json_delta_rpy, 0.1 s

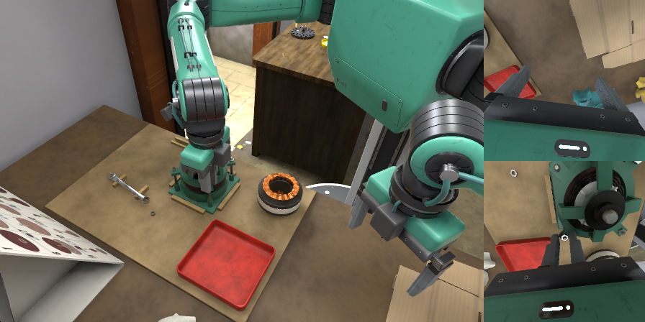R 583 47 917, 0 0 -100, -80 -61 1, 17. L 441 369 1014, 0 0 -100, 0 100 0, 110. Base. Camera 754 502 1446, -35 -63 -69, -89 46 2

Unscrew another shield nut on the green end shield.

{"right": {"rotation": {"roll": 0.0, "pitch": 0.1, "yaw": -12.4}}}
